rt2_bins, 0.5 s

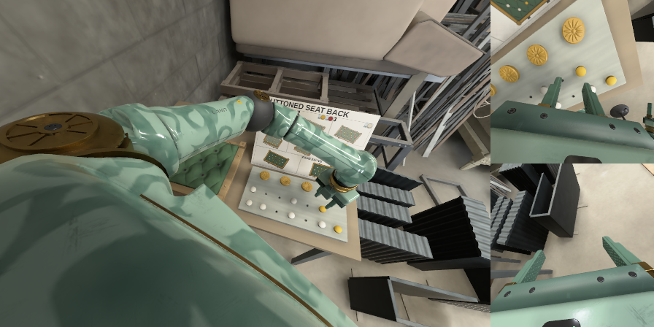R 77 -501 655, 64 -37 -68, -65 -74 -20, 110. L 444 4 936, -1 1 -100, -30 -95 -1, 40. Base. Head 43 54. Camera 86 49 1481, 43 40 -81, 68 -73 0

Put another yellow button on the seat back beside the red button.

0 128 128 128 128 128 128 0 130 115 111 128 128 128 162 128 128 128 128 128
